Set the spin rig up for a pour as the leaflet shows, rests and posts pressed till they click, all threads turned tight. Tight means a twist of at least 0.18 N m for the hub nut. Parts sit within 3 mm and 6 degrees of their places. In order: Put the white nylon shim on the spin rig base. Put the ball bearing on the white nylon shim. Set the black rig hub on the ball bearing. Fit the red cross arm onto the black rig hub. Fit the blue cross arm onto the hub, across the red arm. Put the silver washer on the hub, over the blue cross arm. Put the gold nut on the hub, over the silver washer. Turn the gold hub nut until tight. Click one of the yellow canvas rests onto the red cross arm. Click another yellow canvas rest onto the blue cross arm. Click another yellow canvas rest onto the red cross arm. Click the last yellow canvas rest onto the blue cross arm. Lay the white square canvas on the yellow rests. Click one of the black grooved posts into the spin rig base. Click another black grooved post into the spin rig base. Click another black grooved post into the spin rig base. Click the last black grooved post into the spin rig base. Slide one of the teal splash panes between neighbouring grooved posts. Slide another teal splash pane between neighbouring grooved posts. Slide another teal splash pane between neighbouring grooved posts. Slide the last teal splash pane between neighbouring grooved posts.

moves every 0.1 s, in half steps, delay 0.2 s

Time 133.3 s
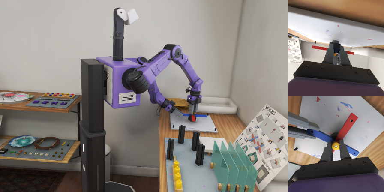C516 R593644655500600501591500541025e544536612 L575649656585553494507500600019e499573722

R500498498498610500500
R500498498498566500500
hold
hold
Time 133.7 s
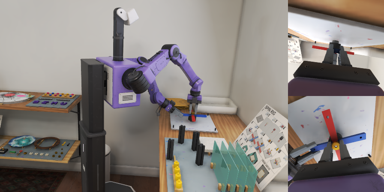C516 R593644655500600500596500471025e540537616 L575649656585553494507500600019e499573722

hold
hold
R500498498498500500510
hold
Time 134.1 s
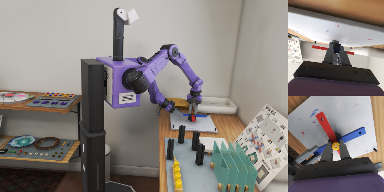C516 R593644655500600500593500463025e540537616 L575649656585553494507500600019e499573722

R498498498500498500500
R498500500
R498500500500492500500
R500500500500456500500
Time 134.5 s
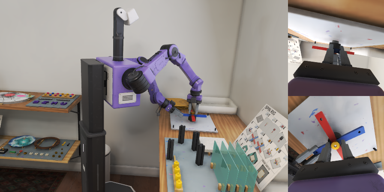C516 R593644655500600500593500463035e540537616 L575649656585553495506500600019e499573722

R500500500500414500500
R500500500500378500500e532496464
R500500500500360500500
R500500500500352500500
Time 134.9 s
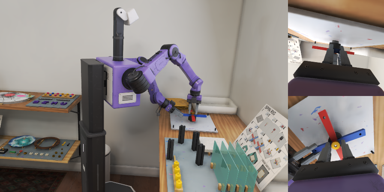C516 R593644655500600500599500487035e542536614 L575649656585553495506500600019e499573722

R500500500500350500500
R500500500500350500500
R500500500500350500500
R500500500500350500500e540512454
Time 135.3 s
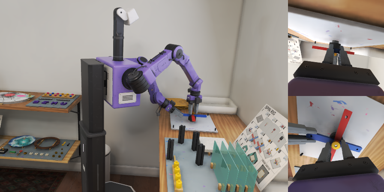C516 R593644655500600500586500551035e546536609 L575649656585553495506500600019e499573722

R500498500500350500500
R500498500500350502500
R500500500500350502500
R500500500500350500500
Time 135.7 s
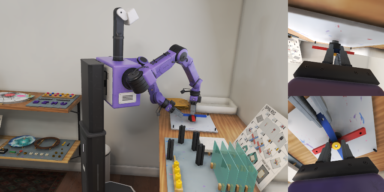C516 R593644655500600500515500599035e553538601 L575649656585553495506500600019e499573722

R500500500500350500500e534526456
R500500500500350500500
R500500500500350500500
R502500500500350500500
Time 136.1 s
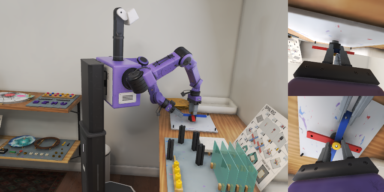C516 R593644655500600500449500586035e557540597 L575649656585553495506500600019e499573722

R500500500500350500500e528536460
R500498500500350500500
R500500498500350500500
R500500498500350500500
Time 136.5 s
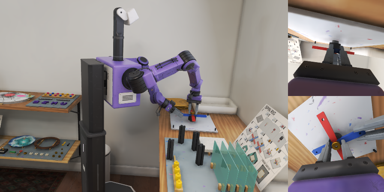C516 R593644655500600500401500515035e563546589 L575649656585553495506500600019e499573722

R500500500500350500500
R500500500500350500500e518540471
R500498500500358500500
R500500500500394500500
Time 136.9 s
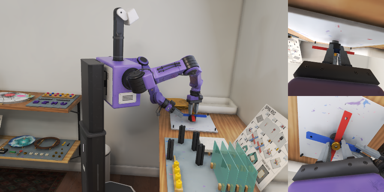C516 R593644655500600500419500441035e566552585 L575649656585553495506500600019e499573722

R500500500500436500500
R500500500
hold
hold
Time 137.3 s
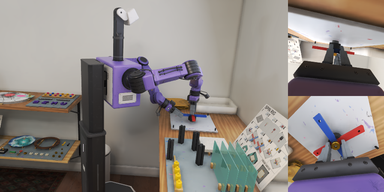C516 R593644655500600500462500407035e567555583 L575649656585553495506500600019e499573722

hold
R500500500500500500465
hold
hold
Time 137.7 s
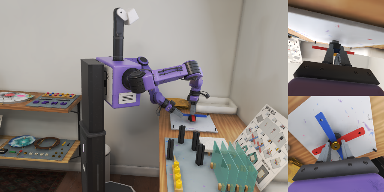C516 R593644655500600500464500407026e567555582 L575649656585553495506500600019e499573722

hold
R500500500500508500500
R498500500500544500500
R498500500500588500500e493480510
R498500500500622500500
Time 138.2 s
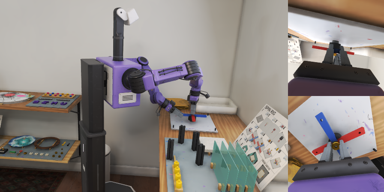C516 R593644655500600500460500408025e567555583 L575649656585553495506500600019e499573722

R500500500500640500500
R500500500500646500500
R500500500500650500500e481466527
R500500500500650500500
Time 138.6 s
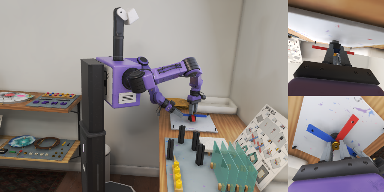C516 R593644655500600500412500452025e565550586 L575649656585553495506500600019e499573722

R500500500500652500500
R502500500500650498500
R502500500500652498500
R502500500498650498500e472470538
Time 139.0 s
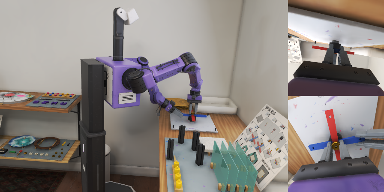C516 R593644655499600500404499529025e562545591 L575649656585553495506500600019e499573722

R502500500498650500500
R502500498498650500500
R502500498500650498500
R502500498498650498500
